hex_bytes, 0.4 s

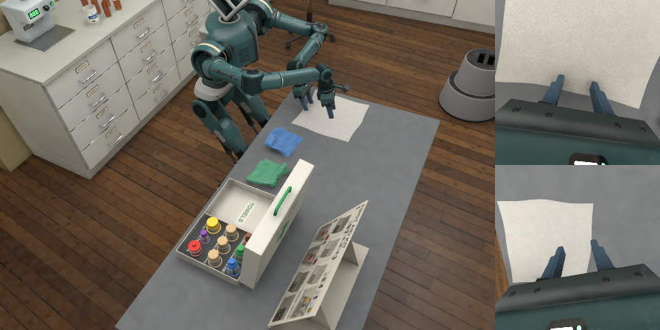R 278 1222 1398, 23 97 -4, -26 2 -96, 49. L 196 1327 1576, 31 93 -18, -50 0 -87, 49. Base. Camera 1343, -6 74 67, 100 8 0

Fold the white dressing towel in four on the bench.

8A35149E07687A5A198EE5F880A7577FD6DD7FD8E6800800800
